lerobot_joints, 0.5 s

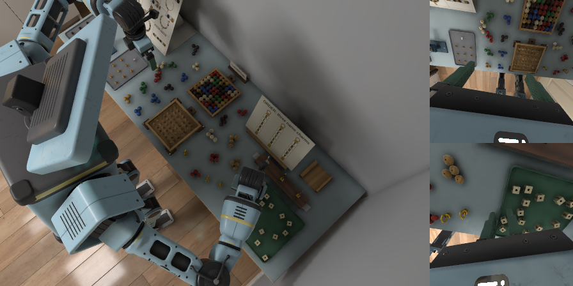R joints 51 61 -48 106 66 -89 4, 416 -378 71, 0 -1 -100, 53 -85 0, 23. L joints 107 47 -79 122 98 -100 75, 381 193 292, 0 0 -100, 0 -100 0, 110. Torso joints 487. Base. Camera 215 -527 1310, 17 29 -94, 82 -57 -3
{"right_j1.pos": 51.2, "right_j2.pos": 61.3, "right_j3.pos": -48.0, "right_j4.pos": 105.9, "right_j5.pos": 65.8, "right_j6.pos": -89.4, "right_j7.pos": 3.7, "right_grip.pos": 21, "left_j1.pos": 106.6, "left_j2.pos": 47.4, "left_j3.pos": -78.8, "left_j4.pos": 121.8, "left_j5.pos": 97.8, "left_j6.pos": -99.9, "left_j7.pos": 75.2, "left_grip.pos": 100, "t1.pos": 487.1, "forward.pos": 0.0, "left.pos": 0.0, "turn_left.pos": 0.0}

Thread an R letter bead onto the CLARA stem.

{"right_j1.pos": 45.9, "right_j2.pos": 67.2, "right_j3.pos": -48.4, "right_j4.pos": 109.6, "right_j5.pos": 66.4, "right_j6.pos": -83.6, "right_j7.pos": -3.6, "right_grip.pos": 21, "left_j1.pos": 106.6, "left_j2.pos": 47.4, "left_j3.pos": -78.8, "left_j4.pos": 121.8, "left_j5.pos": 97.8, "left_j6.pos": -100.0, "left_j7.pos": 75.3, "left_grip.pos": 100, "t1.pos": 487.1, "forward.pos": 0.2, "left.pos": 0.0, "turn_left.pos": 0.0}
